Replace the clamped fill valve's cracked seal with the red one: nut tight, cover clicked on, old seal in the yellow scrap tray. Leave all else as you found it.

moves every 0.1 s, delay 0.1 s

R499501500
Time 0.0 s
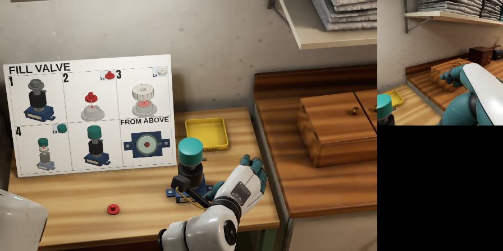C546 R519738441487571569574461554096t515488623i521606624m504606625r487607622l472604602e508768334

hold
Ri501500500r500489501l500498501
Ri502500500m501500500r500458494l502476507
Ri502500500m502500500r502437467l506446496
Rm502500500r503451448l507440468
Rl505463455
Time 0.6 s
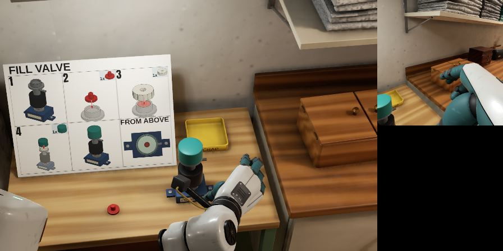C546 R519738441487571569574461554096t515488623i523605624m505606625r489549601l476561605e508768334

Rl501490466
Rl500500486
Rr500500498l500502495
R499498499r500501496l500501497
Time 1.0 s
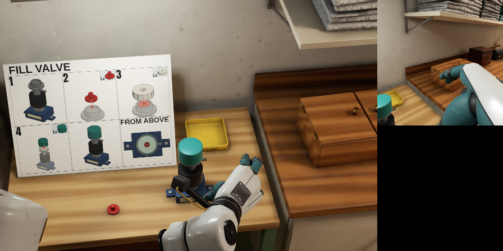C546 R519738441487571569574461554096t515488623i523606624m506606625r490540570l478538563e508768334

R499491499e500491500
R499482499e499482500
R499474500r500500499e499476501
R499474500e499476502
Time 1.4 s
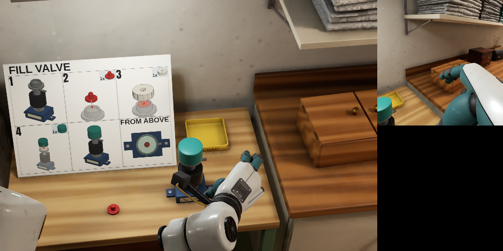C546 R519732441487571569574461554096t515488623i523606624m506606625r490541567l478539560e508762335

R499477500e499477501
R499480500e499478498
R499480499e499478498
R499482499e500478497
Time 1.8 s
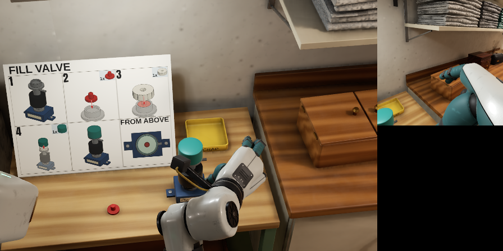C546 R520722441487571569574461554096t515488623i523606624m506606625r490541566l478539560e508753336

R498487500e500480494
hold
hold
hold
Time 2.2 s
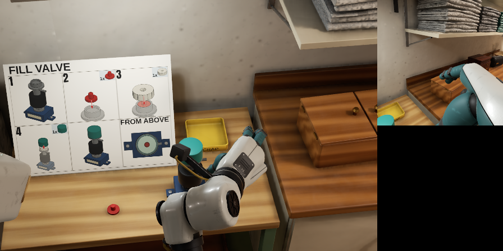C546 R519717441487571569574461554096t515488623i523606624m506606625r490541566l478539560e507747334

hold
hold
R499500499
B502497506
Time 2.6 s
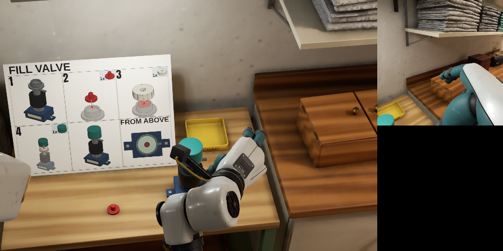C546 R519718441487571569574461554096t515488623i523606624m506606625r490541566l478539560e507748334

B505490519
B510481535
B514474549
B518469559
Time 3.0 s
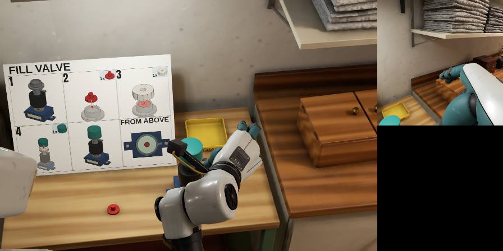C546 R516717449482571568570460560096t515488623i523606624m506606625r490541566l478539560e514748345

B519466565
B520465567
B519467564
R498500500 B516471556
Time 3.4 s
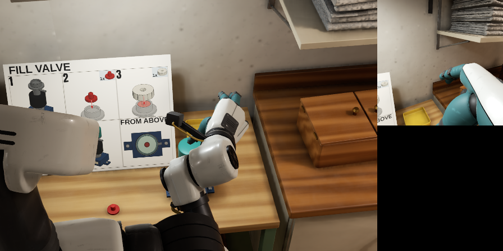C546 R507718471469571563557461572096t515488623i523606624m506606625r490541566l478539560e524748368

B512478544
B508485529
hold
hold
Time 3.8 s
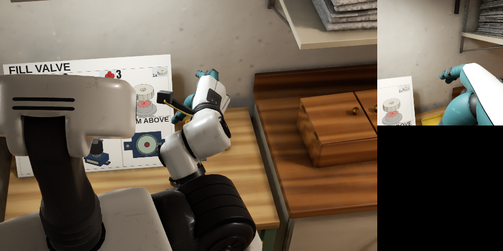C546 R498718484462571559548461578096t515488623i523606624m506606625r490541566l478539560e526748380

hold
hold
hold
hold
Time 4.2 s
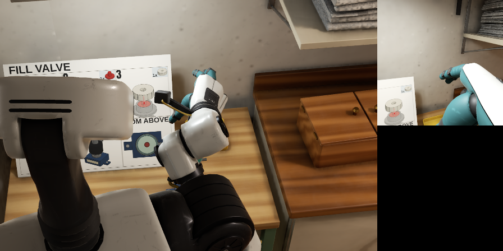C546 R498718483462571559548461578096t515488623i523606624m506606625r490541566l478539560e527748379

hold
hold
R504513494497504504500t500511501i500492501m500488500
R510526489494509509500
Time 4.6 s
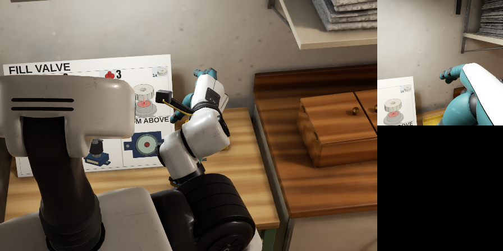C546 R499718483462571559549461578096t515488623i523605624m506606625r490541566l478539560e528748378

R513535486492512512500t500507501i500493501m500495500
R513537485491512513500i501499500m501500500
R514538484491513513500t500508501i500496501m500496500r500500499l501500499
R514538484491513512500t500502500i500497500m500497500r500499500
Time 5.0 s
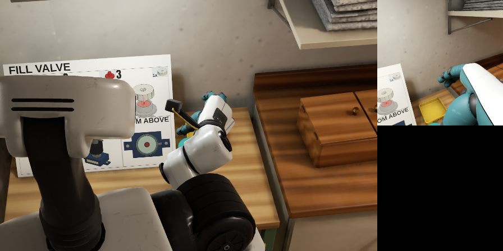C546 R504732477459571557566480572084t515498625i524597626m507597625r490541566l478539560e533747367

R513536485491512512500t500511501i500495501m500495500r500500499
R511532487492510511500t500497499i500500499m500501500r499500500
R507519492495506506500
R502508497498503502500r500500501
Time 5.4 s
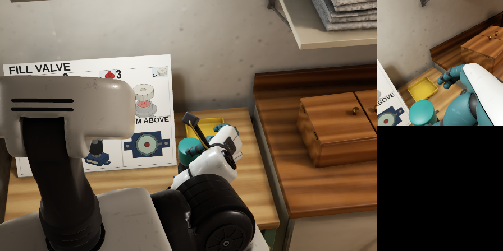C546 R509745471457570556578499562075t515503625i523593626m506593625r490540566l479539559e538745359

hold
hold
hold
hold
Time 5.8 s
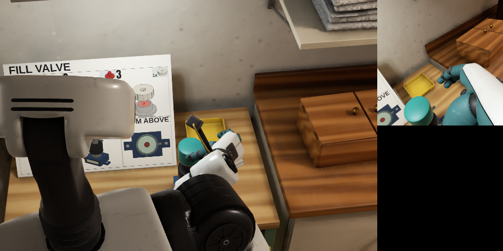C546 R510746471457571556579500561080t515499624i523594625m506594625r490540566l479539559e537745359

hold
R498501500
hold
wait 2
R493510507t500505500i500494500m500495500
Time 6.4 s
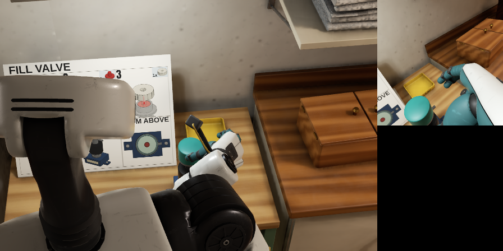C546 R509746471457571556579500561080t515499624i523594625m506594625r490540566l479539559e537745359

R487520514
R482527520t500502500i500499500m500499500
R482528521t500509501i500496501m500496500r500500499
R484525518t500501500i500499500m500498500
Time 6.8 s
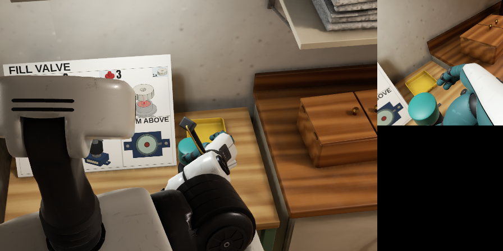C546 R505754477457571556579500561072t515503624i523590625m506591625r490540566l479539559e523750362

R488520514
R493511508
R497505503t500499500
hold
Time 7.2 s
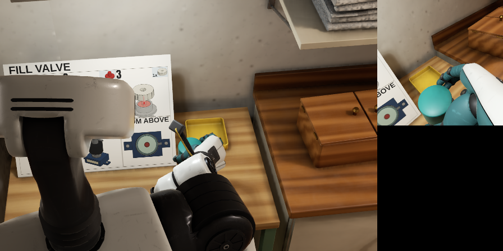C546 R501761482457571556579500561069t515505624i523588625m506588625r490540566l479539559e518751364

Rt500506500i500494500m500495500
hold
Rt500505500i500494500m500495500
Rt500505500i500495500m500495500
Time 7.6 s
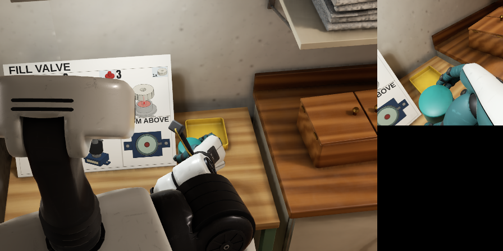C546 R501761482457571556579500561059t515510624i523583625m506584625r490540566l479539559e518751364

Ri500499500m500495500
Rt500504500m500500499
Rt500507500i500496500m500496499
Rt501522497i499488499m500489498r500501498l500500498
Rt503536491i499480497m499481495r500500497
Rt503539489i498479497m499480495r500500497l501500497
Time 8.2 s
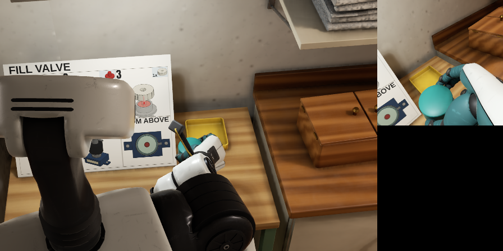C546 R501761482457571556579500561052t515514624i524581625m506581625r490541564l479539558e518751364

Rt503540488i498478496m499479494r500500497
Rr500500497l501501498
Rr500500497l500500498
Rr500500497l500500498
hold
Rr500501497l500501498
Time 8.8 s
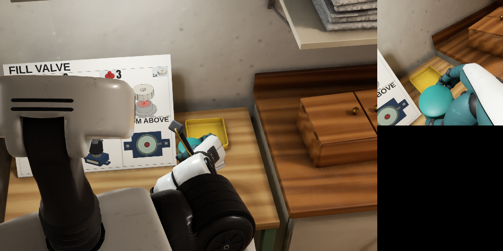C546 R501761482457571556579500561052t515515625i524581625m505581625r490540559l479540554e518751364

R499497500
R499491500
R499485500t504539488i498477496r499501499l500501499
R499483499
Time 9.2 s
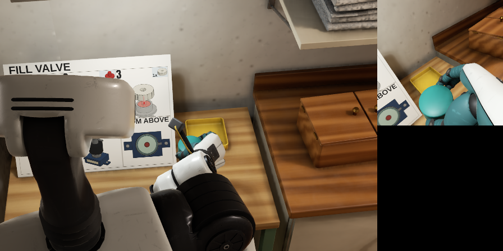C546 R501757482457571556579500561052t514515625i523581625m505581625r490541557l479541552e518751365

R499484499
R499485499r500502499
R506486497500501500500
R519489492500503500500
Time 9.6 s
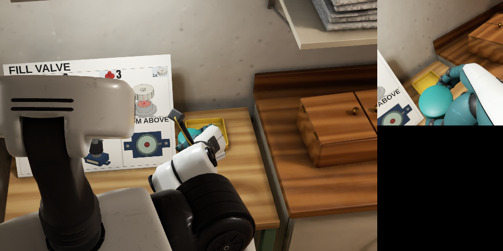C546 R501751482457570557580500560052t515514625i523580625m505581625r490543556l478541551e519751367

R534497487500505500500
R545504482500506500500
R548512481500507500500
R545523481499508500500
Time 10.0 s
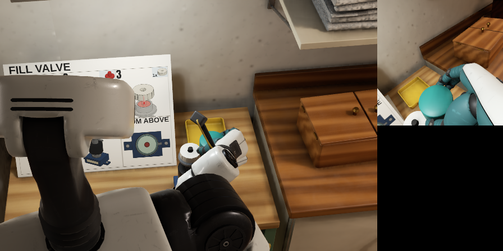C546 R518751475462571560584500554052t515514625i523580625m505581625r490543556l478541551e547740362

R534535485500508500500
R522546490500508500500
R512553495500508500500
R504556498500508499500
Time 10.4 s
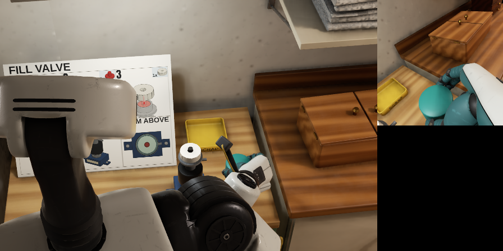C546 R530768470469571563590500544052t515514625i523580625m505581625r490543556l478541551e551737354

R499557499500507499500
R497556499500507500500
R498548499500505500500
R499536499500503500500
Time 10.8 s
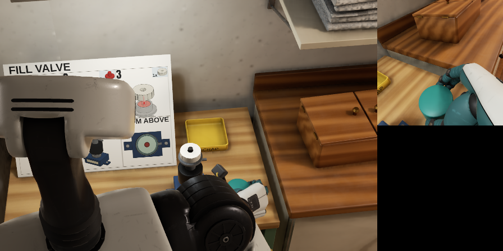C546 R530790470475571566593500536052t515514625i523580625m505581625r490543556l478541551e536745353

R499522500t501521496i499489498m501489498
R499510500t500501500i500499500m500499500
Rt500498500i500502500m500502500
Rt500497500i500504500m499504500
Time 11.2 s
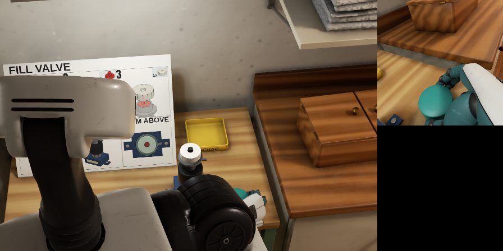C546 R530795470476570567594500535056t515512625i524582625m506582625r490543556l478541551e534746354

Rt500489499i500510500m500510500r500499502l500499502
Rt500486499i500513500m500512500r500496503l500499504
Rt500492500i500506500m501506500r500499505l500499503
Rt500499500i500500499m501500500r500499503l501499505
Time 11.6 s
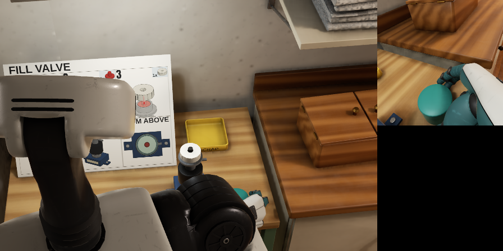C546 R530796470476571566594500535079t515500624i524594626m506593625r490541559l478540554e534746354

Ri500498500r500501505l501499504
Ri500499500l501499504
Rl500500502
Rr500500502
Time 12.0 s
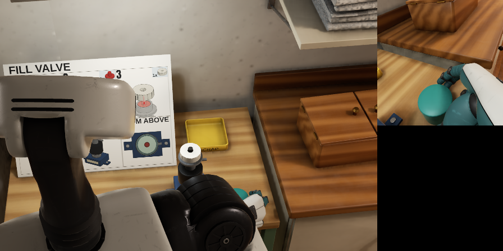C546 R530796470476571566594500535075t515502624i524591625m506591625r490541564l478539559e534746354

hold
R499499500r500499501
R499494500r500499501
R499488500
R499482500
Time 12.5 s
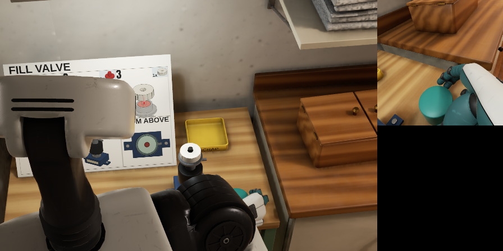C546 R530793470476571566594500535075t515502624i524591625m506591625r490540566l478539559e535745354

R500475500499501499500t500506500i500495500m500495500
R500463501493501497500
R499452503487502496500i500495500m500495500
R496446504483501494500t500510500i500495500m500496499r500500499
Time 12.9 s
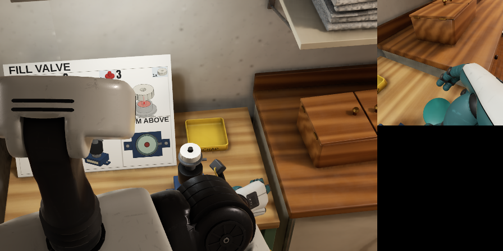C546 R530779470479577560594500533065t515507624i524586625m506587625r490540566l478539559e538744356

R494447504481501493500t500501500i500499500m500499500r499500500
R488452506480502493500r500500501
R481459510480502493500r500500501
R471470514480502493500
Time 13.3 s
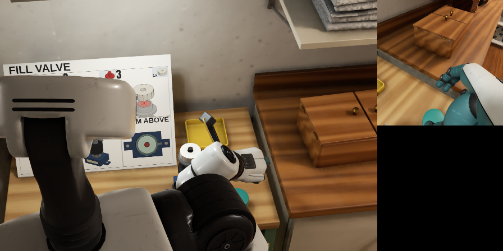C546 R527760472487591539595500531062t515509624i524585625m506586625r490540566l478539559e530748374

R462479517480502493500
R453489520480502493500
R448494522481501494500
R452497520483501495500
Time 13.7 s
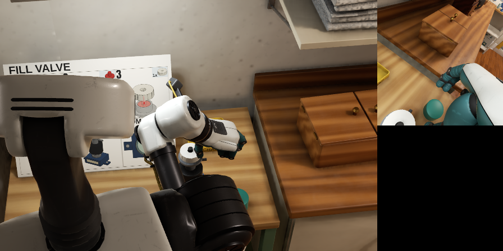C546 R510754479496599512596500528062t515508624i524585625m506586625r490540566l478539559e499746397

R462499515487501495500
R478500508493501497500
hold
R499500499500500500500
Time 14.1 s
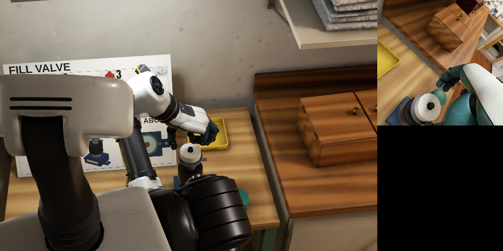C546 R500754483500600500596500527062t515508624i524585625m506586625r490540566l478539559e487740405

hold
hold
R500509499500506500500t500501500i500499500m500499500
R500517499500512500500t500502500
